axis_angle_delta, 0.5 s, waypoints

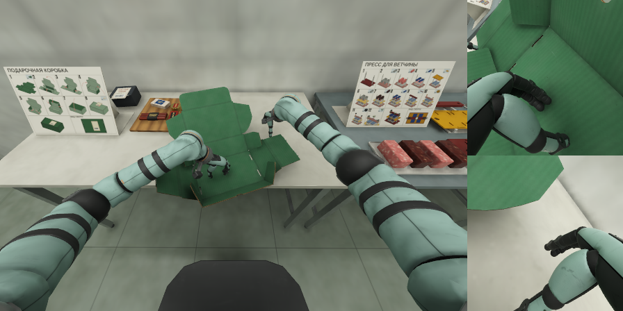R 710 -161 854, 0 0 -100, 99 16 0, 81, tips 13 -11 103, 18 88 105, 3 89 105. L 477 60 819, -6 12 -99, -42 90 14, 44, tips 13 -11 105, 18 -67 106, 3 -68 105. Base. Head 0 43. Camera 146 -1 1347, 63 0 -78, 0 -100 0

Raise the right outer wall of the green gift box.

right position: -3.6 -2.4 -0.6; rotation: 0.00 -0.02 -1.00 3.3; thumb: 0.0 0.0 0.0; index: 0.0 0.1 0.0; middle: 0.0 0.0 0.0
left position: 0.0 0.5 -1.4; rotation: 0.97 0.25 0.07 2.2; gripper: 4.7; thumb: 0.0 0.0 0.0; index: -0.2 -0.3 0.0; middle: 0.0 -0.3 0.0
